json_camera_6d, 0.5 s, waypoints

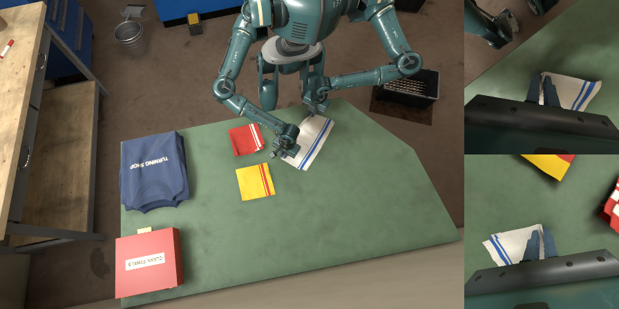R 238 1 1096, 8 39 92, -81 -51 29, 10. L 391 -203 1168, 9 39 92, 81 51 -29, 9. Base. Camera 1843, -8 -38 -92
{"right": {"position": [0.238, 0.001, 1.096], "rotation": [-0.584, 0.765, -0.271, -0.808, -0.514, 0.288], "gripper": 0.010}, "left": {"position": [0.391, -0.203, 1.168], "rotation": [0.584, -0.765, 0.273, 0.807, 0.512, -0.294], "gripper": 0.009}, "base": [0.000, 0.000, 0.000]}

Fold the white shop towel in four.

{"right": {"position": [0.241, 0.003, 1.098], "rotation": [-0.583, 0.765, -0.273, -0.808, -0.513, 0.288], "gripper": 0.000}, "left": {"position": [0.395, -0.200, 1.168], "rotation": [0.583, -0.768, 0.267, 0.808, 0.513, -0.289], "gripper": 0.007}, "base": [0.000, 0.000, 0.000]}
